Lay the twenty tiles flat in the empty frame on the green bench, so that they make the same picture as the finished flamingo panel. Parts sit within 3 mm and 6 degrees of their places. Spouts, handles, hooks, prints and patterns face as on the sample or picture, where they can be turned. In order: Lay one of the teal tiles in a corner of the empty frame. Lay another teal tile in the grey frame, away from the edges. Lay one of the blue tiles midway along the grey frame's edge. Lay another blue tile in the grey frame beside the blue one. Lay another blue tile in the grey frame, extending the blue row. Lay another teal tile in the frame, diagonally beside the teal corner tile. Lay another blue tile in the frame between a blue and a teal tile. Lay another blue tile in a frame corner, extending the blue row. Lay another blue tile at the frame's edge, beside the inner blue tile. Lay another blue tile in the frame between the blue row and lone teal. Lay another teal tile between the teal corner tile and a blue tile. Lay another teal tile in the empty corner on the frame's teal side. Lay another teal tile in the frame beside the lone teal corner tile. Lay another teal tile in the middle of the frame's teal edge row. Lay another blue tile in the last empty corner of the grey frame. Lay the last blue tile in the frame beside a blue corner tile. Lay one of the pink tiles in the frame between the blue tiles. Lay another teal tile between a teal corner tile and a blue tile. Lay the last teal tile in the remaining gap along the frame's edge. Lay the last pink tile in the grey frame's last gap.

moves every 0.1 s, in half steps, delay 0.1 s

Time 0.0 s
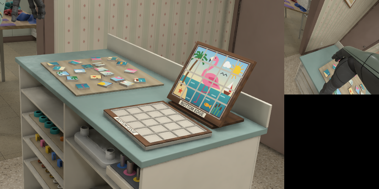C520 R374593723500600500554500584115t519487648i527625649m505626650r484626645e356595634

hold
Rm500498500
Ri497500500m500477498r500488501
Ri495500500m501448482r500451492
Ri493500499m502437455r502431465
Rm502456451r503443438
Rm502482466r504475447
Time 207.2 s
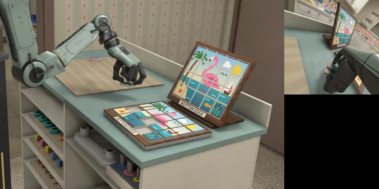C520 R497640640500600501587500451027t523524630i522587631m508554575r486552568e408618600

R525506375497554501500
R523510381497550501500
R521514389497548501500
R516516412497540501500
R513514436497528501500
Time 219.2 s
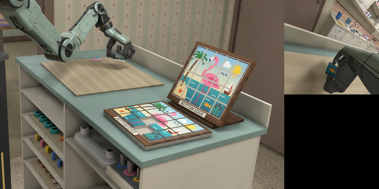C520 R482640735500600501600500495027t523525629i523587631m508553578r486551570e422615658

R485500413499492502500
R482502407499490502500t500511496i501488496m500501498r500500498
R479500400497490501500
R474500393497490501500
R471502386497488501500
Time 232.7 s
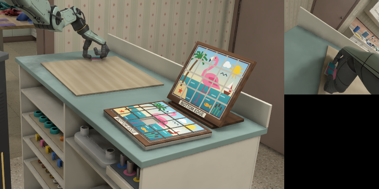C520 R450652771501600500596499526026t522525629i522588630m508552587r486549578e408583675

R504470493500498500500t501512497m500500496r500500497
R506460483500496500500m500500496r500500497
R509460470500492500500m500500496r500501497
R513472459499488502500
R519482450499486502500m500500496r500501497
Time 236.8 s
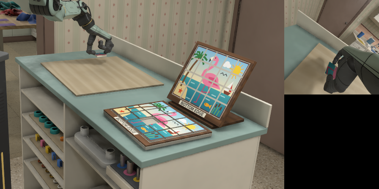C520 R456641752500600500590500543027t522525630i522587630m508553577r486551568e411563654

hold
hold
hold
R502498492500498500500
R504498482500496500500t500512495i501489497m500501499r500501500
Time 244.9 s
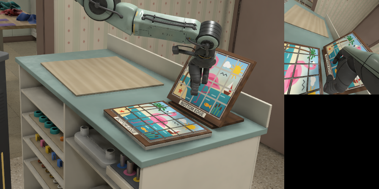C520 R553624590500600500508500600029t522523628i522590630m508552589r486548580e473550574

hold
hold
hold
hold
hold
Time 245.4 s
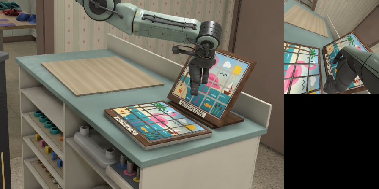C520 R553624590500600500508500600029t522523628i522590630m508552589r486548580e473550574

done
